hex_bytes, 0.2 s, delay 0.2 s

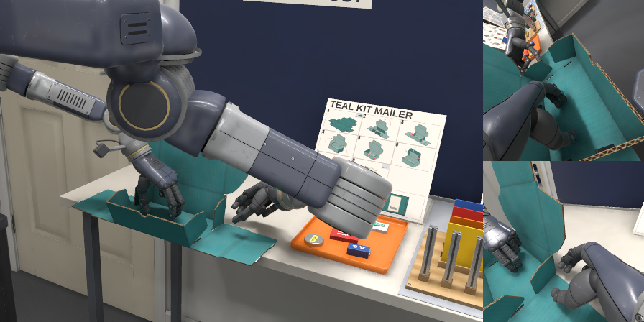R 16 498 1052, -74 67 6, 5 -4 100, 37, tips 15 21 124, 24 73 126, 6 73 125, -10 40 66, -21 40 59. L -174 527 1098, 1 100 4, -91 -1 40, 53, tips 15 -16 124, 24 -87 124, 6 -82 125, -9 -41 64, -21 -40 58. Base. Camera 1344, 2 33 94, 100 -5 0

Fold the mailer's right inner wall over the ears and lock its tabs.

8776448047776B56CF9367FF7EA80080080C80080080E80080080080080080080080080080080080080067B800800800800800800800800800800800800800800800800800800
